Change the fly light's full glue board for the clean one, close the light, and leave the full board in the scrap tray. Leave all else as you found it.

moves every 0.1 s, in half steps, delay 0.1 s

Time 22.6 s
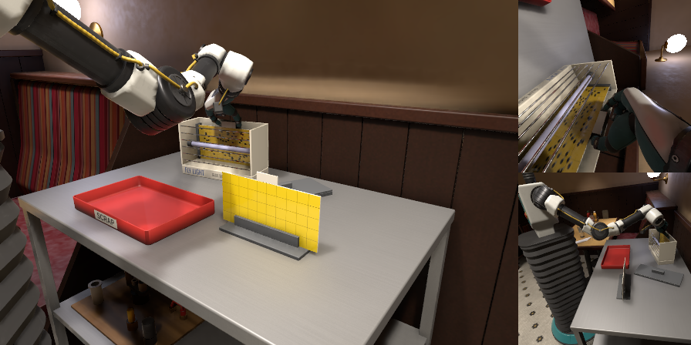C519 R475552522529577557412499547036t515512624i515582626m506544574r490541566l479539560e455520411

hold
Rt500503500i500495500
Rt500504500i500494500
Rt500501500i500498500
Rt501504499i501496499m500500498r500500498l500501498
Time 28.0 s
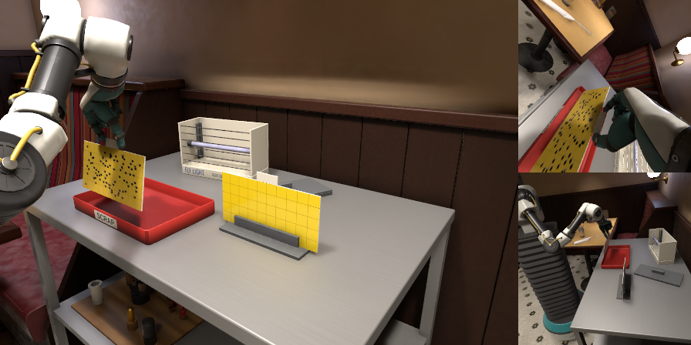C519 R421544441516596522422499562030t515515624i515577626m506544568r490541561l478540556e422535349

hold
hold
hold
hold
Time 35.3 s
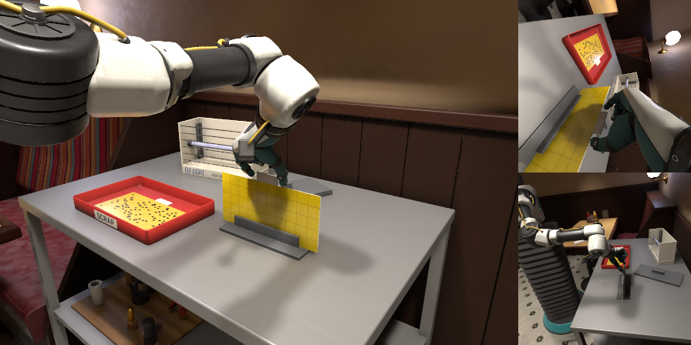C519 R501558417531586541421499561041t516508624i515585626m506544574r490540566l478539559e450503331

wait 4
R498494498t499504500i500497500
hold
Ri500497500
Rt500504500i500496500
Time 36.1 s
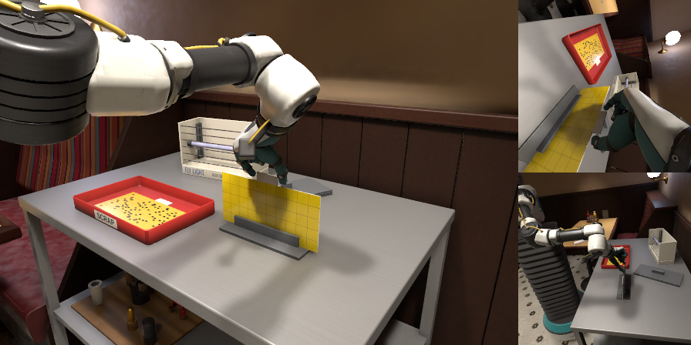C519 R502557417531586541421499561037t515511624i515583626m506544574r490540566l478539559e450503331

Ri500496500
Rt500503500i500495500
Rt500503500i500495500
Rt500504500i500494500
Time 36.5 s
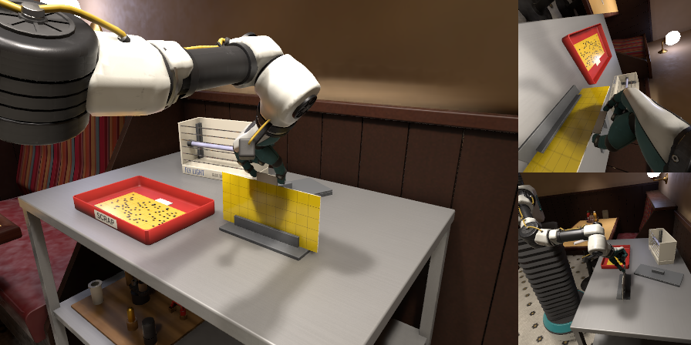C519 R502557417531586541421499561031t515514624i515578626m506544574r490540566l478539559e450503331

Rt500499500i500499500
Rt501504499i501495499m500500499r500500499l500500499
Rm500500497r500500497l501501498
Rt501506499l501500497
Rm500500497r500500497l501500497
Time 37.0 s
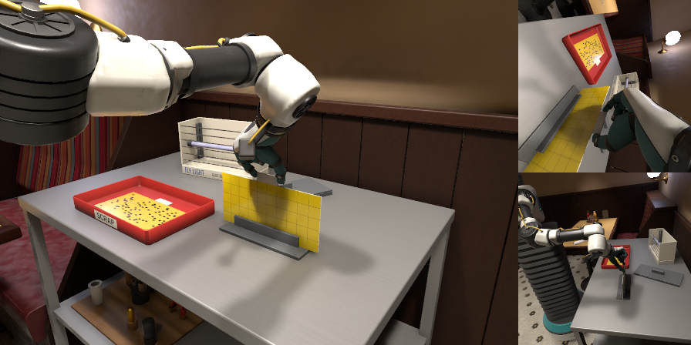C519 R502557417531586541421499561030t515514624i515576625m506544572r490540564l479539558e450503331

R496496499t500505500m500500497r500501498l500500498
Ri500495500
hold
R496486499
R496466499
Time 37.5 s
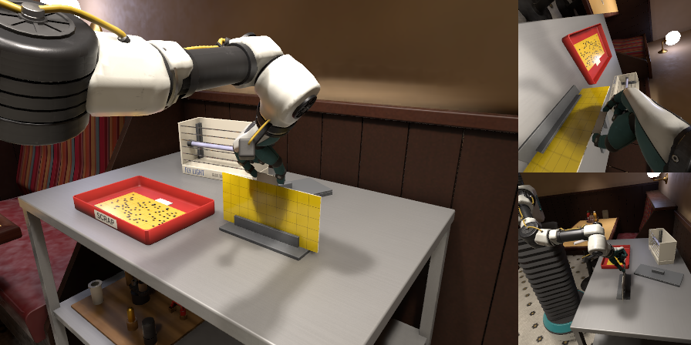C519 R502557417531586541421499561030t515515624i515576626m506544569r490541562l479539556e450503331

R494444507
R487430522
R474428546502502500500
R463430572502506500500
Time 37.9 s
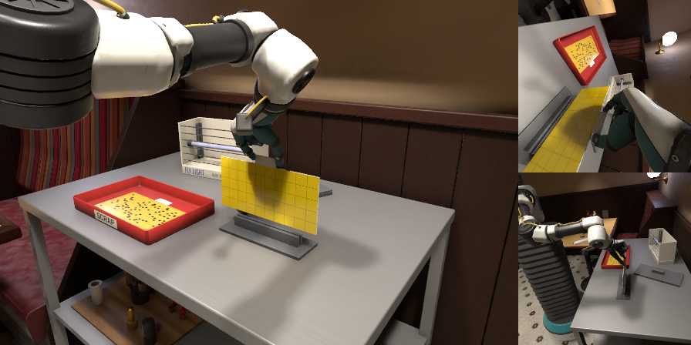C519 R501547420531586541421499561030t515515624i515576626m506544569r490541562l479539556e451499330

R455436591504506501500
R453436600504506501500
R455438599504506501500
R453436599502506500500
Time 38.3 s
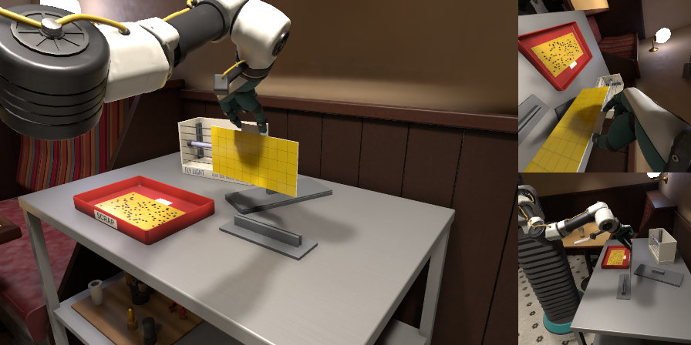C519 R493535438532585542424497564030t515515624i515576626m506544569r490541562l479539556e449504341

R451438596502506500500
R452438594502506500500
R455440591504506501500
R458442585504506499500
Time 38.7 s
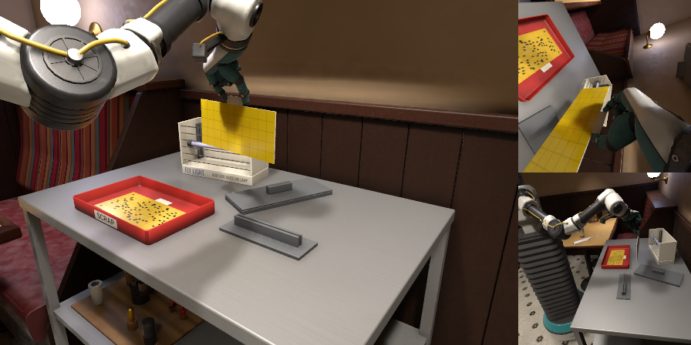C519 R484523457533585542426495567030t515515624i515576626m506544569r490541562l479539556e441507362

R465452568502506498500
R476464548
R485476525
R492488509
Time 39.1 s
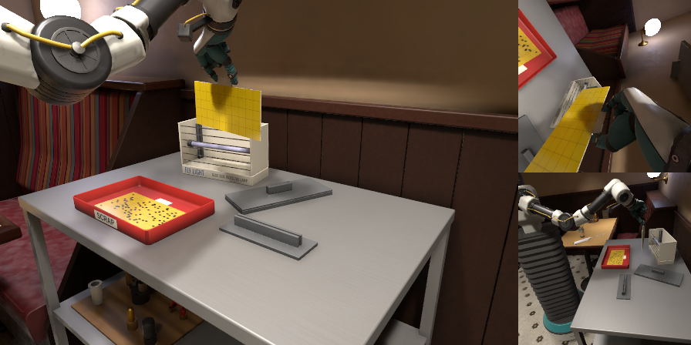C519 R478515470534584542428495570030t515515624i515576626m506544569r490541562l479539556e433503378

hold
hold
hold
B500499501
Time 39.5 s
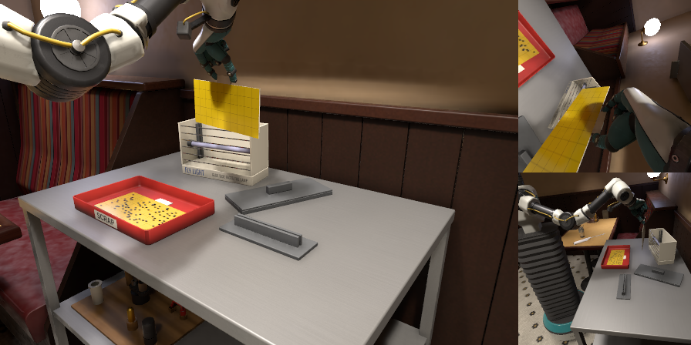C519 R478515471534584542428495570030t515515624i515576626m506544569r490541562l479539556e432502380

B503493508
B510480520
B517466535
B523454546
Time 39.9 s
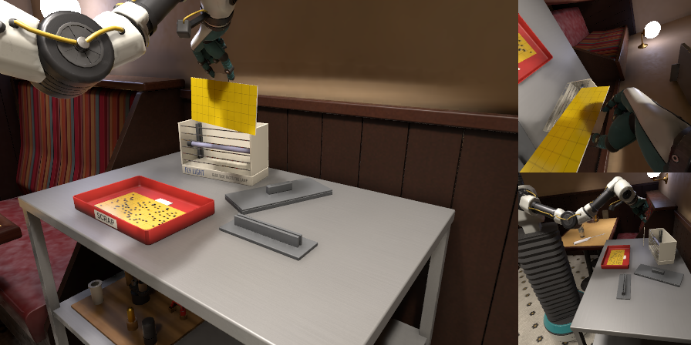C519 R476513477533584543426495567030t515515624i515576626m506544569r490541562l479539556e435502383

B526448553
B528446556
B527448555
B523456546
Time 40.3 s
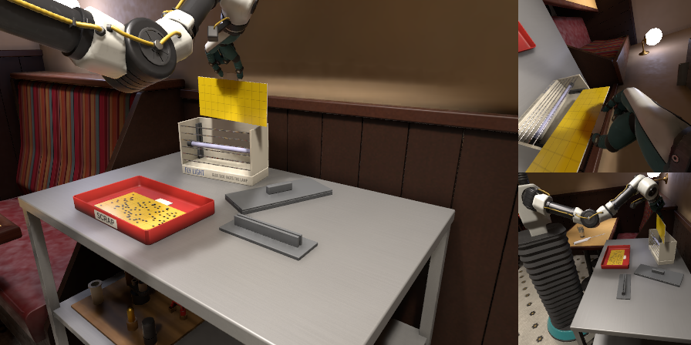C519 R480515506525584547417494555030t515515624i515576626m506544569r490541562l479539556e449501405

B517467535
B510481521
hold
hold
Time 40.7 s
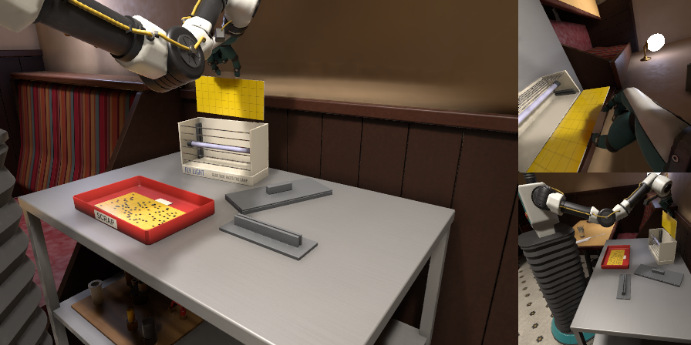C519 R476516523521584549412495547030t515515624i515576626m506544569r490541562l479539556e456503421

R496490491502500500500
hold
hold
hold
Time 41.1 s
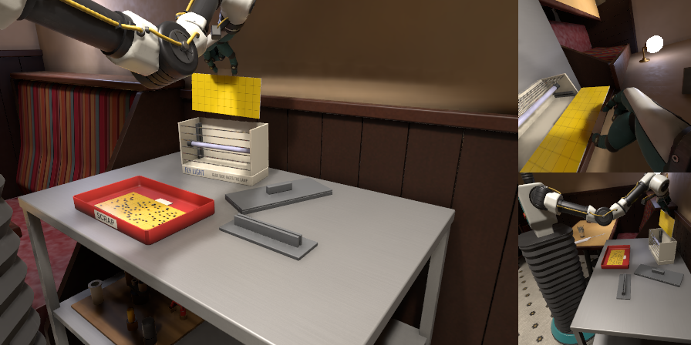C519 R475514521522584550412494547030t515515624i515576626m506544569r490541562l479539556e457502421

hold
hold
hold
hold
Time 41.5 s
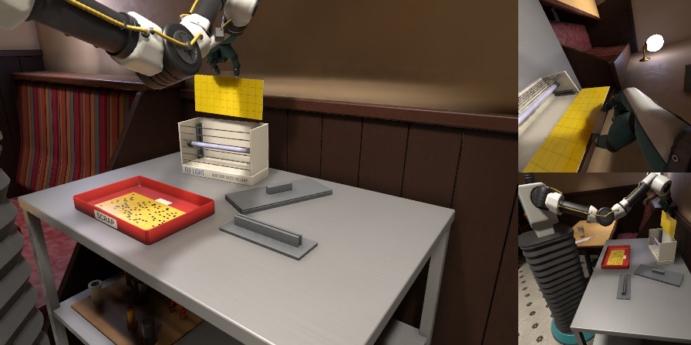C519 R476515522521584550412494547030t515515624i515576626m506544569r490541562l479539556e457502422

hold
R498500498
R498504498
R497506495
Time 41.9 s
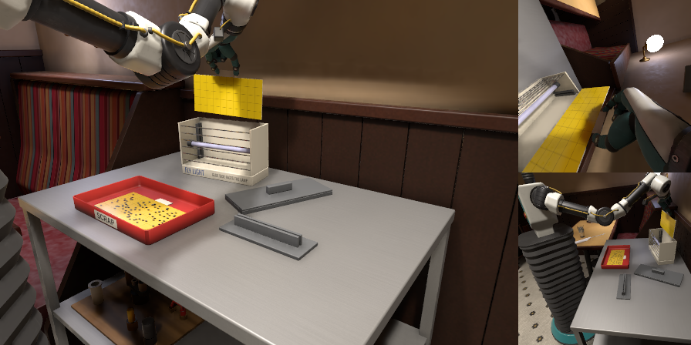C519 R476515522521584550412494547030t515515624i515576626m506544569r490541562l479539556e457502421

R495508493
R497506493
R497508495
R499508496
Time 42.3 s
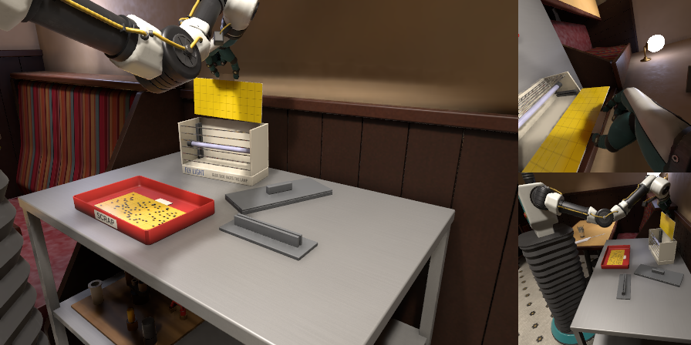C519 R476517521521584550412494547030t515515624i515576626m506544569r490541562l479539556e457504420

R501508496
R503506495
R503506495
R499506496
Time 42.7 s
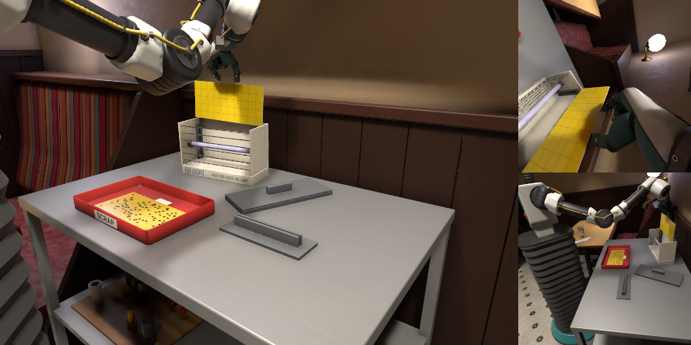C519 R476520521521584550412494547030t515515624i515576626m506544569r490541562l479539556e457504420

R494506499498500498500
R489504502497500495500
R487502503497500493500
R487500501
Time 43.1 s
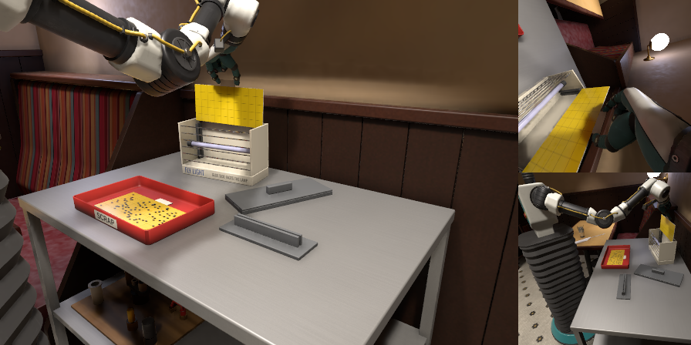C519 R476521521523584549412496547030t515515624i515576626m506544569r490541562l479539556e457505420

R492498498499500496500
R497496495t499504500m500500499r500500499l500501499
hold
hold
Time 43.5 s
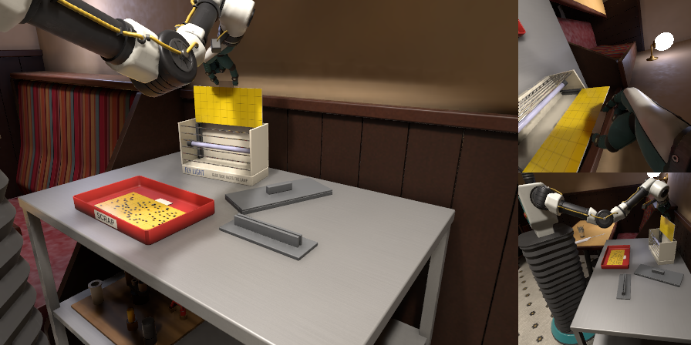C519 R475522522525584548412499548030t515514624i515576626m506544568r490541561l479540555e455505421

hold
R498498498
R496500497502498502500
R496504497
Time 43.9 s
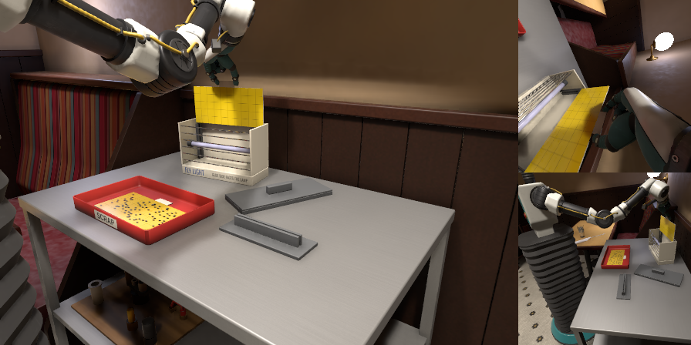C519 R475522522525584548412499547030t514514624i515576626m506544568r490541561l478540555e455505421

R499506496
R499508496
R496508497
R496504497
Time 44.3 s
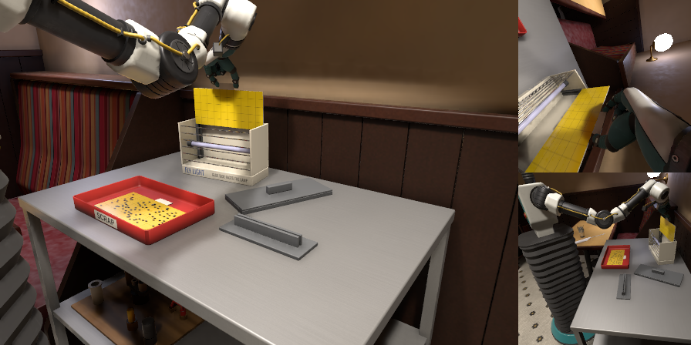C519 R475524521523584549412498547030t514514624i515576626m506544568r490541561l478540555e456506420

hold
R496494497
hold
Rt501506499
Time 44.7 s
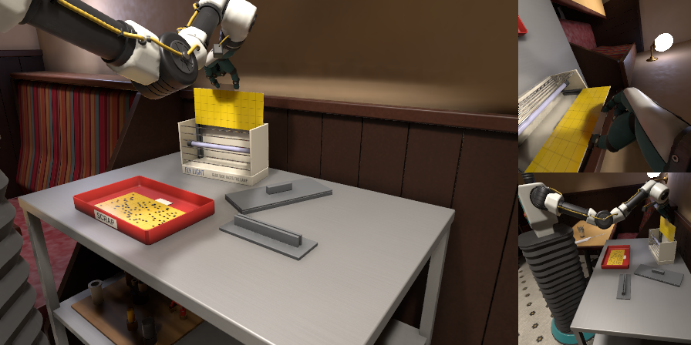C519 R475524521523584549412498547031t514514625i515575626m506544568r490541561l478540555e456506420

hold
hold
hold
hold
R498490498
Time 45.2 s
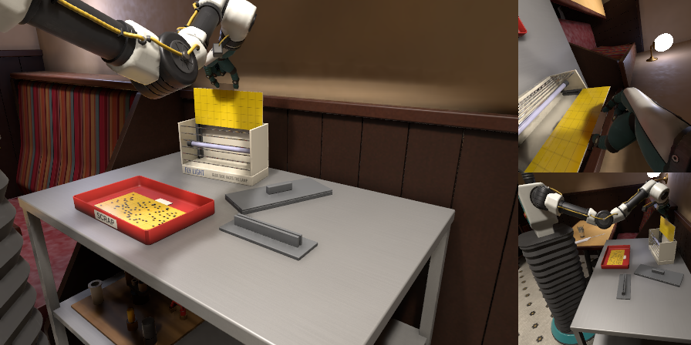C519 R475524521523584549412497547030t514514624i515575626m506544568r490541561l478540555e455506420

R498486498
R496482497
R496486497498502498500
R496492499499504496500
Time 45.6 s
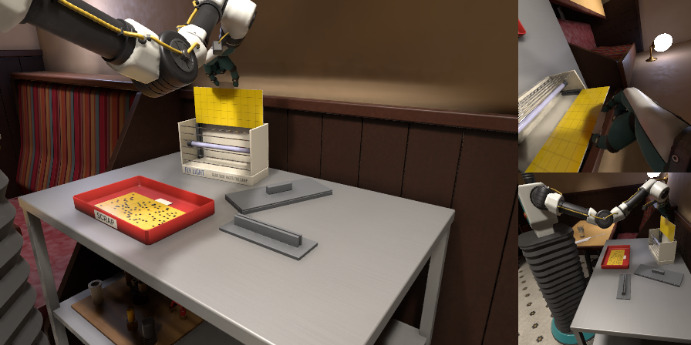C519 R475522522523584549412498547030t514514624i515576626m506544568r490541561l478540555e455505420

R496500501499504496500
R496506501
R498508500
R498508498
